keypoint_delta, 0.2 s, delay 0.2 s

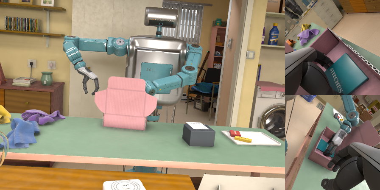R -264 303 1614, -1 100 0, 95 1 -31, 29, tips 15 25 124, 22 69 125, 4 70 125. L -50 443 1563, 0 100 0, 100 0 -7, 80, tips 15 -1 124, 21 -95 125, 4 -96 125. Base. Camera 460, 1 18 98, 100 -8 0

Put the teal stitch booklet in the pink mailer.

R500500500496500501504500499t500500500i500500500m500500500 L500500500505500499496500500t500502500i500498500m500498500 B500500500
